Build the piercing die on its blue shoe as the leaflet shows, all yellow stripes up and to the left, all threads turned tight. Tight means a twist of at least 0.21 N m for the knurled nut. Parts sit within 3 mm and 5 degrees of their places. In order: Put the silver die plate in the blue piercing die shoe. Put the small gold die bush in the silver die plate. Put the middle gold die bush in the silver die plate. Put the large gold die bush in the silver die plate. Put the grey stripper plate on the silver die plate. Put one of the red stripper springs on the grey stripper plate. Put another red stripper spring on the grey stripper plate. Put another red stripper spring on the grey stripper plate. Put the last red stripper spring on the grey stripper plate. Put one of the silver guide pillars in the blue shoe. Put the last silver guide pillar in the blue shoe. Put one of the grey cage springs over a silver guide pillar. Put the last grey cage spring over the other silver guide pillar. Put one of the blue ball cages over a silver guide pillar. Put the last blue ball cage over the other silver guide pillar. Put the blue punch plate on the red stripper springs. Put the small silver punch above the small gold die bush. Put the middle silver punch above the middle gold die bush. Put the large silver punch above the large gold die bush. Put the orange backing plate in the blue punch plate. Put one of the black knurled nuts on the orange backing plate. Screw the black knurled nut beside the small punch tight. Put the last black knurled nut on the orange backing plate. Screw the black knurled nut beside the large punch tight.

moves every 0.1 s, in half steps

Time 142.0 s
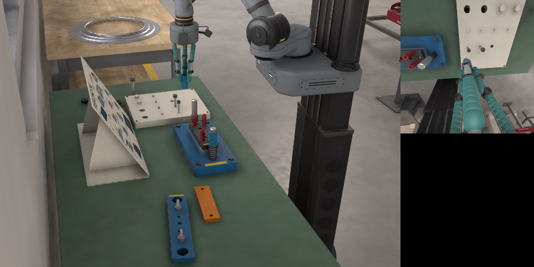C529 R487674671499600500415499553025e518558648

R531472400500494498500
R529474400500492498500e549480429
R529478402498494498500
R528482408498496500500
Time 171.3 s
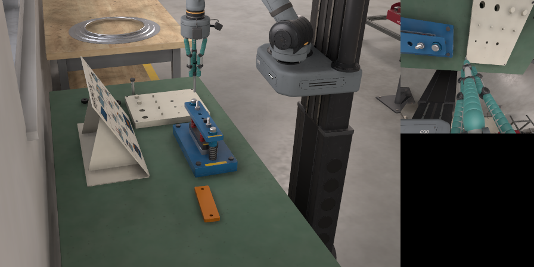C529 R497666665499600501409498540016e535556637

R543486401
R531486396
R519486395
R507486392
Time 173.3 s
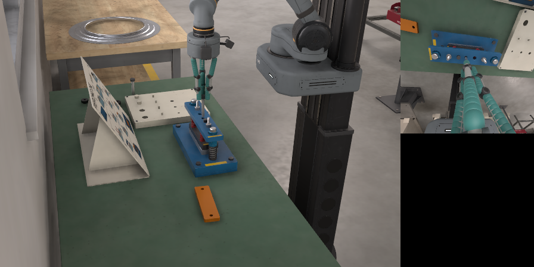C529 R502665615500600500409500541016e547553614

R500512500
R502510500
R500510500
R500510500
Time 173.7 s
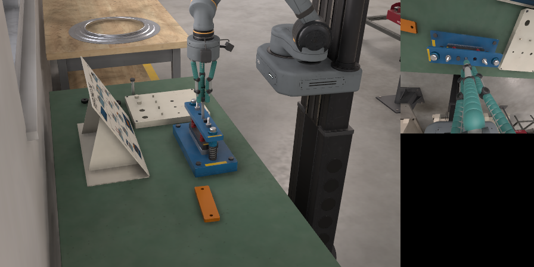C529 R502668615500600500409500541016e545554614

R500510500
R500510500
R500510500
R500510500
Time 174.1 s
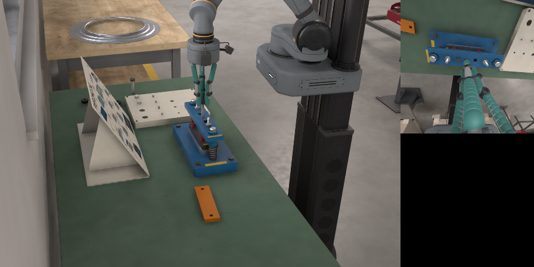C529 R502670615500600500409500541016e544555614

R500512500
R500512500
R500510500
R500510500
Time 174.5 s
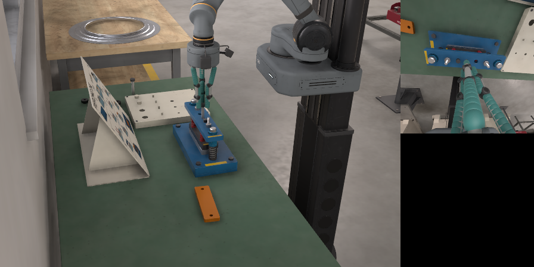C529 R502673615500600500409500541016e542556614

R500510500
R500510500
R500510500
R500510500
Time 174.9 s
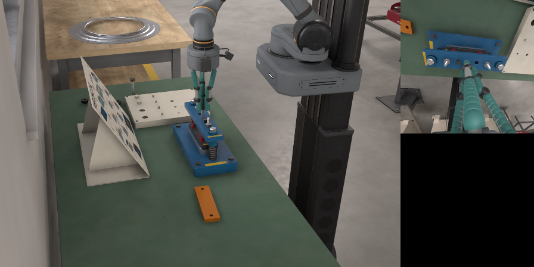C529 R502675615500600500409500541016e541557614

R500510500
R500510500
R500510500
R500510500
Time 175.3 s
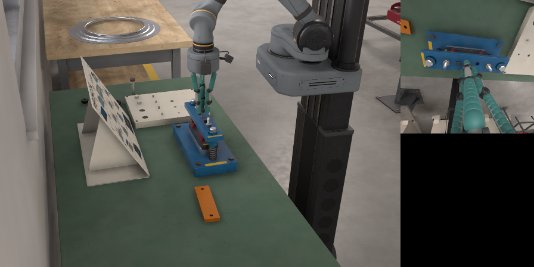C529 R502677615500600500409500541016e540558614

R500510500
R500512500
R500512500
R500510500
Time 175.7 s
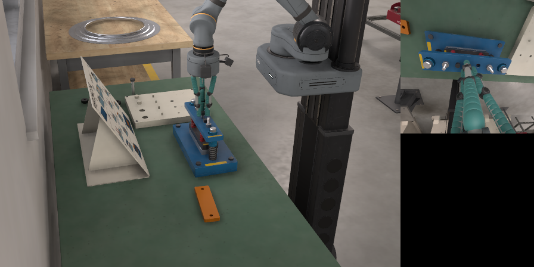C529 R502680615500600500409500541016e538560614

R500510500
R500510500
R500510500
hold
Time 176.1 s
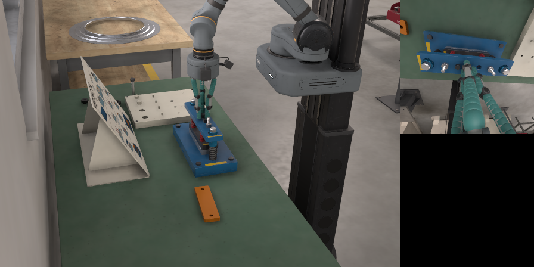C529 R502682615500600500409500541016e537561614

hold
hold
R498500500500500500510
R498500500500500500507
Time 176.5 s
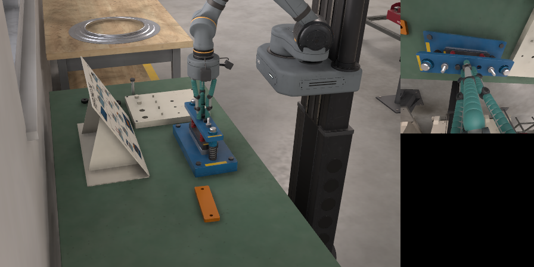C529 R502682615500600500409500541017e537561614

hold
hold
R502490502
R500474502
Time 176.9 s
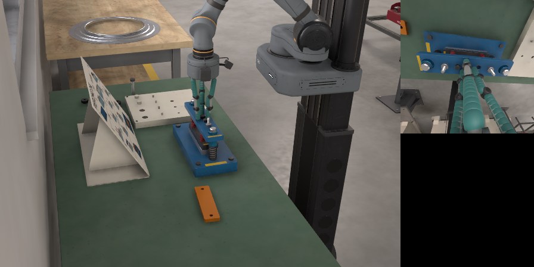C529 R502682615500600500409500540023e537560614

R493456512
R482440529500502500500
R466444552500506498507
R451468575500506498500
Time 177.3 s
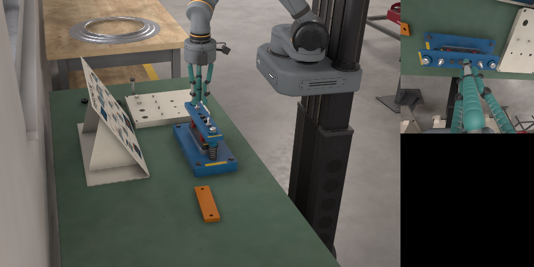C529 R498670621499600500409500542023e540555617

R442492588500506500500
R439504594500508500500
R439508594500508500500
R440508592502508500500e445532548
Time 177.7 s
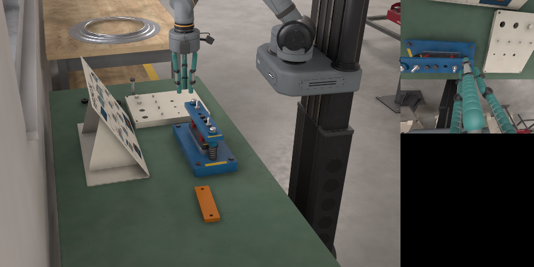C529 R485670641500600499412500547030e528558627

R442508592502508500500
R442508590500508502500
R440508592500508502500
R440508592502508502500
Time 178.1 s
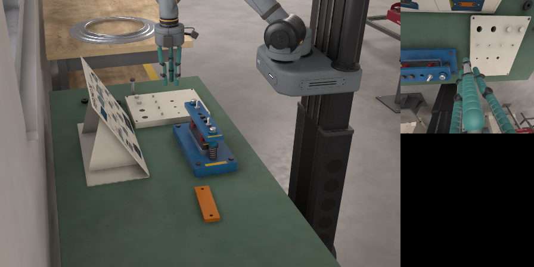C529 R473671661501600499415501552030e516565639

R442508592502508502500
R442508590500508502500
R442508590500510502500
R440508592502510502500
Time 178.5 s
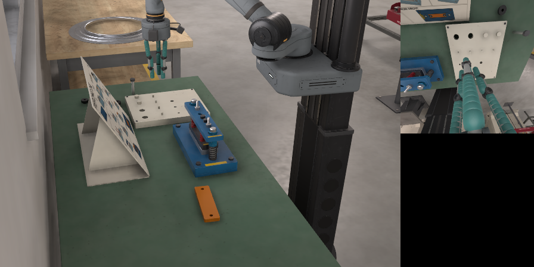C529 R460673681501600499419501558030e503573653

R440508592502508502500
R442508590500508502500e451546569
R442508592500508502500e453552571
R442508592502508504500
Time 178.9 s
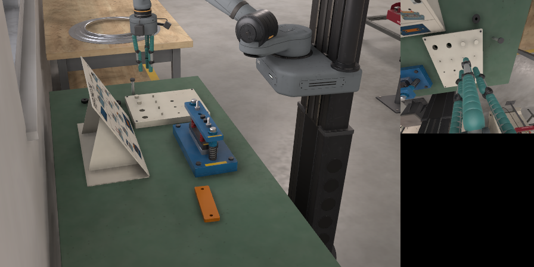C529 R447675702501600499422501563030e491583668

R440510590502508504500
R440514590500506502500
R446528585500506502500
R453550573502506504500
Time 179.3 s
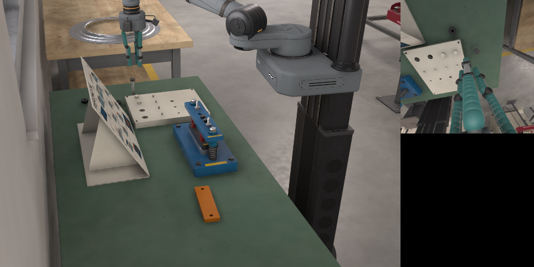C529 R436677719502600500425501567030e481595687

R467558548502504504500
R481550521
R492532505500502504500
R496514500
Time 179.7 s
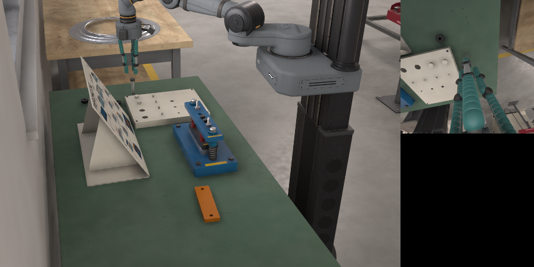C529 R431689728501600499428501569030e477605695

hold
hold
hold
R498508500
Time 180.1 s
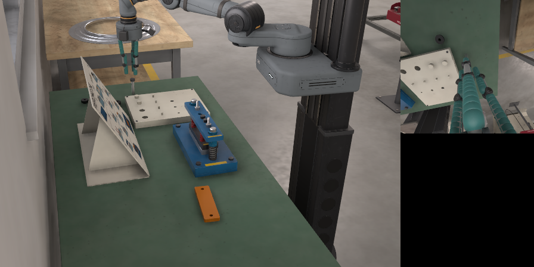C529 R431689728500600499428500569030e478605694

R498518502
R500530502
R500538502
R500532500
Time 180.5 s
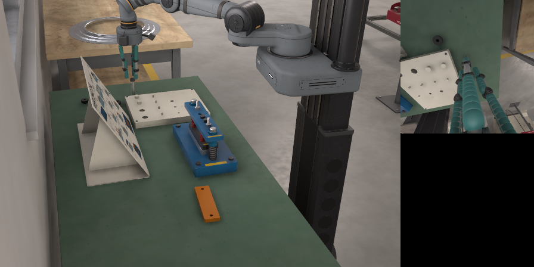C529 R430695728500600500428500569030e477609695

R500522498502500500485
R498512498
R500506500
hold
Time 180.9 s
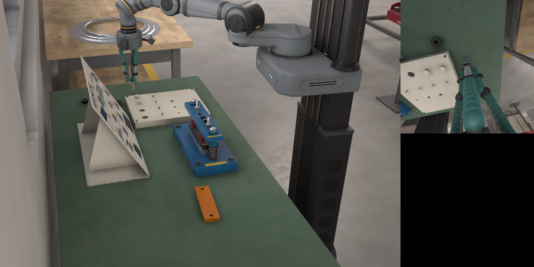C529 R430698728500600500428500569020e477611695

hold
R500502500
R500502500500500500493
R500500500500500500504
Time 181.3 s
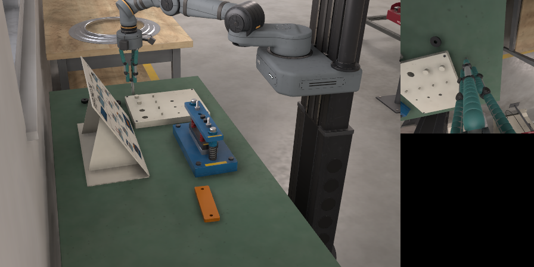C529 R430698728500600500428500569019e477611695

R500488500e500498498
R502472496e500486494
R509444485e507460478
R518424469e515434463
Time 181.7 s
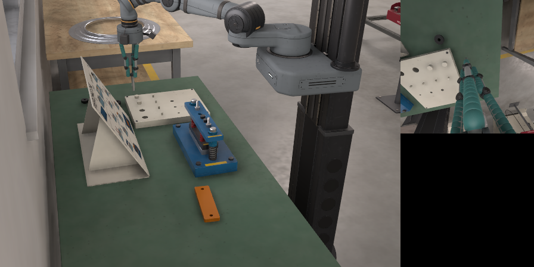C529 R432690727499600500428499569019e478607692

R534424446
R549440427
R558456416
R560464410
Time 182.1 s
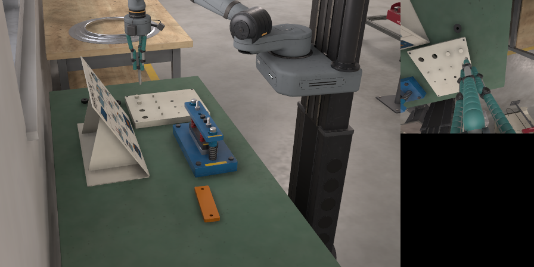C529 R442678711498600501428498569019e486590677

R560468410
R560470412e553452423
R560472410
R560470410
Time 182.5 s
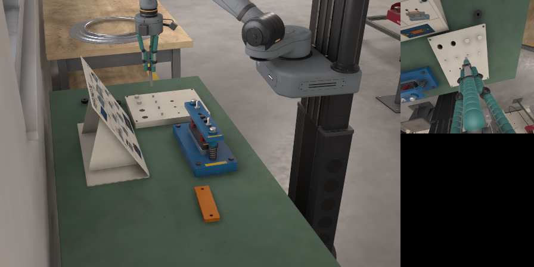C529 R455672691498600501428498569019e499579660

R560468410
R560470410
R560472410
R560472410
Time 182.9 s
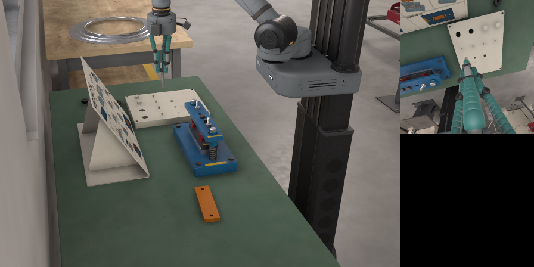C529 R468665672498600501428498569019e512567645

R560470412
R560470412
R560470410
R560470410
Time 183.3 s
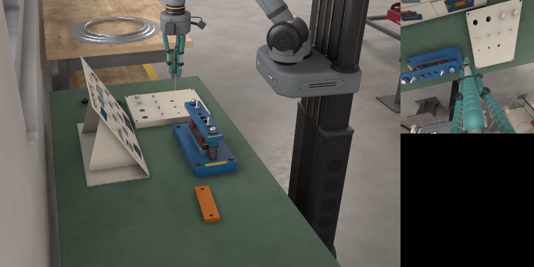C529 R481659653499600501428498569019e527558632

R560470410
R560472410
R560480410
R560492412
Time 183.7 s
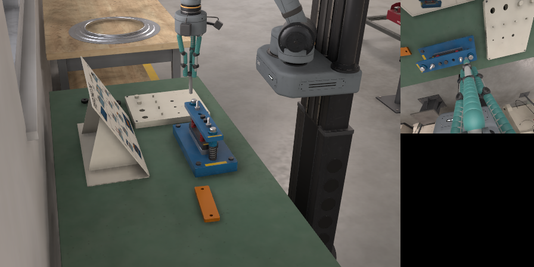C529 R494654633499600501428499569019e542552621

R549522425
R536548444
R520552469e496518498
R507540488
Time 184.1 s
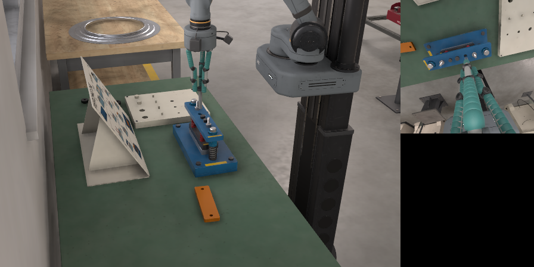C529 R500663623500600500428500569019e547552617

R504522498
hold
hold
hold
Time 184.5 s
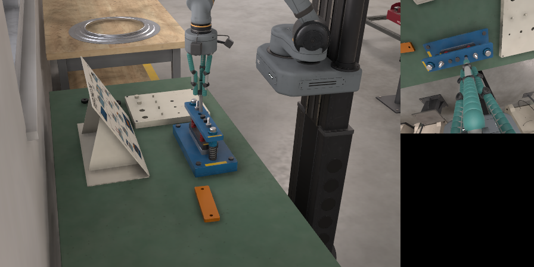C529 R500665623500600500428500569019e546553617

R500500502
R498504502
R496508500
R496510498
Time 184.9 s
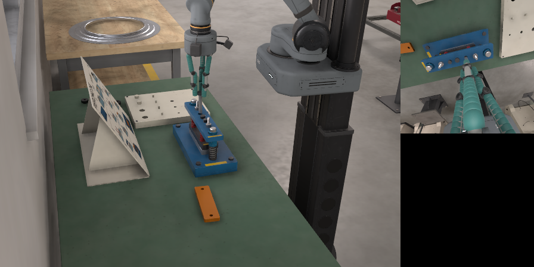C529 R500666623500600500428500569019e545554618

R498510500500500502500
R500510500
R502510500
R500510500
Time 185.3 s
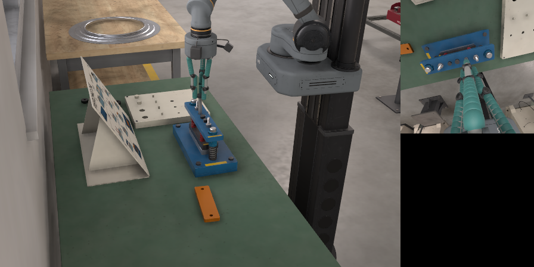C529 R500668623499600500428499569019e544555618

R500510500
R500510500
R500510500
R500510500
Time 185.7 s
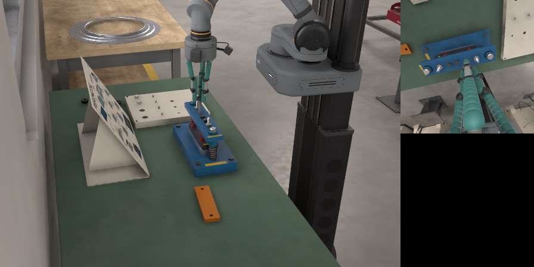C529 R500671623499600500428499569019e543556618

R500510500
R500510500
R500510500
R500508500
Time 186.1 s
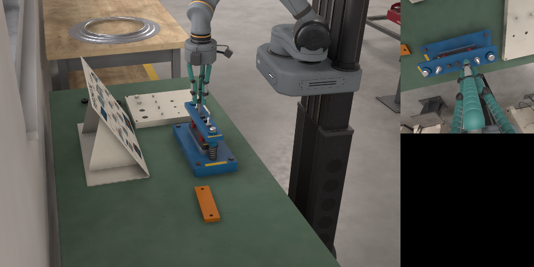C529 R500673623499600500428499569019e541557618

R500510500
R500510500
R500510500
R500510500
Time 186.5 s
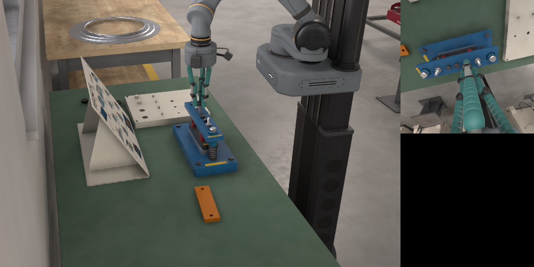C529 R500675623499600500428499569019e540558618

R500510500
R500510500
R500510500
R498510500
